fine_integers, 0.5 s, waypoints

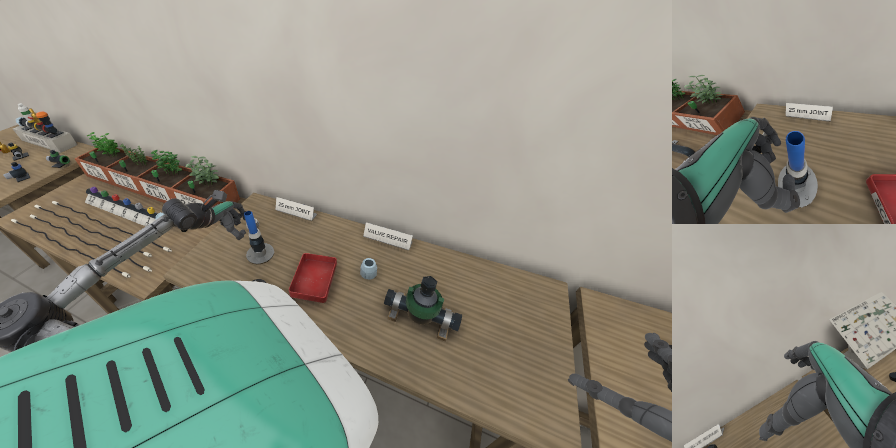R 441 -331 315, 61 70 -37, 79 -54 28, 96, tips 15 -12 123, 21 106 124, 4 106 125, -13 107 122, -28 104 102. L 439 494 123, 36 -36 -86, -72 -69 -1, 29, tips 16 -16 107, 16 -78 107, 6 -44 74, -10 -41 64, -21 -39 60. Base. Camera 80 -144 748, 57 46 -68, 60 -80 -4
44115,-33112,31540,-19821,-13007,-15535,9600,1495,-1202,12307,2111,10564,12424,395,10632,12533,-1254,10667,12163,-2813,10435,10223,43876,49357,12259,26257,-11325,7172,2946,1590,-1617,10693,1611,-7766,10741,639,-4359,7376,-1015,-4110,6440,-2150,-3890,5953,0,0,0

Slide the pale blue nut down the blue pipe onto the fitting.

44094,-33133,31535,-19823,-13007,-15536,9600,1492,-1200,12307,2113,10562,12425,393,10631,12533,-1256,10666,12164,-2815,10434,10224,41504,51618,17959,26237,-11341,7170,2920,1584,-1613,10691,1608,-7771,10735,641,-4375,7353,-1014,-4006,6592,-2104,-3923,5901,2,0,0
